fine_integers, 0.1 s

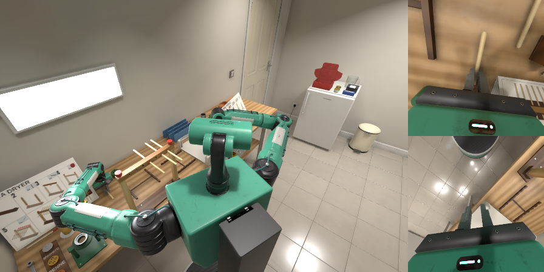R 474 -267 1131, 0 0 -100, 34 94 0, 22. L 705 436 866, 0 0 -100, -34 94 0, 9. Base. Camera -296 235 1865, 71 -38 -59, -48 -87 -2
47422,-26704,113065,-5413,-30928,10,2239,70471,43563,86617,-5377,30949,-25,886,0,0,0

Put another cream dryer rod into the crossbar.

47407,-26701,113081,-5412,-30930,3,2239,70483,43613,89795,-4419,31032,-81,0,0,0,0
